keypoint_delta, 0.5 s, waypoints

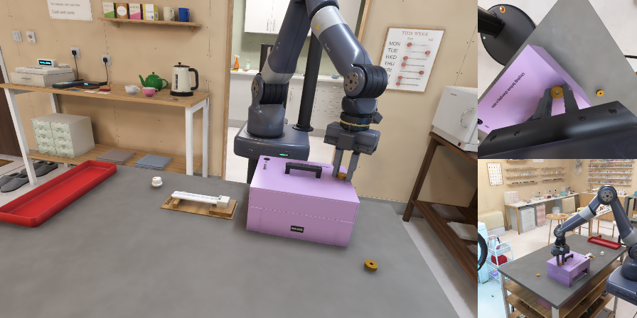R 277 281 603, 0 100 0, 79 1 -62, 23. Base. Camera 1290, 2 39 92, 100 -6 0

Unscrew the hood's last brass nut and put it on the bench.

R500501500477499481525499519
